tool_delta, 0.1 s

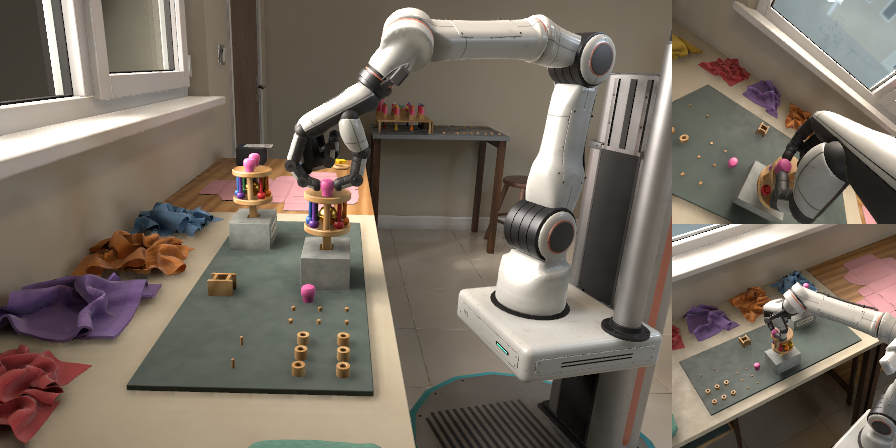R -14 221 903, 1 100 -1, -100 1 7, 8, tips 24 44 155, 25 85 156, 9 62 92, -14 58 82, -30 58 74. Base. Camera 410, 0 30 95, 100 -1 0

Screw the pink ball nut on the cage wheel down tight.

R499500499499499535492t500505498i501495499m500501497r499501499l500501498 B500500500
